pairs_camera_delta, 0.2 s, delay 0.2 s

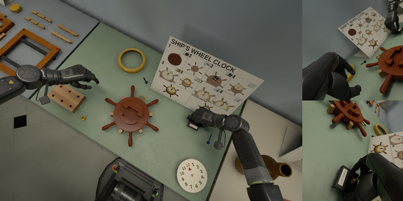R 222 108 780, -4 28 96, -85 -51 12, 35, tips 15 10 124, 16 76 125, 6 44 69, -10 40 61, -21 40 55. L -260 -71 683, 36 25 90, -84 51 19, 15, tips 15 -25 124, 16 -68 126, 6 -43 74, -9 -40 66, -21 -39 60. Base. Camera 788, 6 -32 -95

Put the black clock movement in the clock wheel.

R: position x=-71 y=-3 z=-39 rotation rx=+0.4 ry=-3.0 rz=-3.2 grip=-15 thumb thumb_x=+1 thumb_y=+18 thumb_z=-2 index index_x=+2 index_y=-18 index_z=-3 middle middle_x=+0 middle_y=+0 middle_z=-3 ring ring_x=+0 ring_y=+0 ring_z=-3 little little_x=+0 little_y=+1 little_z=-3 | L: position x=+0 y=+0 z=+0 grip=-1 thumb thumb_x=+0 thumb_y=+0 thumb_z=+0 index index_x=+0 index_y=+0 index_z=+0 middle middle_x=+0 middle_y=+0 middle_z=+0 ring ring_x=+0 ring_y=+0 ring_z=+0 little little_x=+0 little_y=+0 little_z=+0 | base forward=+0 left=+0 turn_left=+0.0
